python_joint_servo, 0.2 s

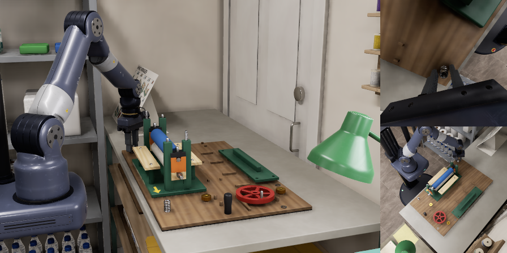R joints -50 45 82 0 53 94, 375 372 915, 0 0 -100, -71 -71 0, 30. Torso joints 531. Base. Camera 111 -1284 1415, 28 93 -25, 96 -29 -1
arm.servo_j([-0.864, 0.783, 1.436, 0.006, 0.919, 1.644])
arm.gripper.move(0.030)
torso.move(0.531)
base.move(0.000, 0.000, 0.000)

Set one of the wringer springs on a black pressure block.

arm.servo_j([-0.865, 0.782, 1.437, 0.006, 0.921, 1.645])
arm.gripper.move(0.016)
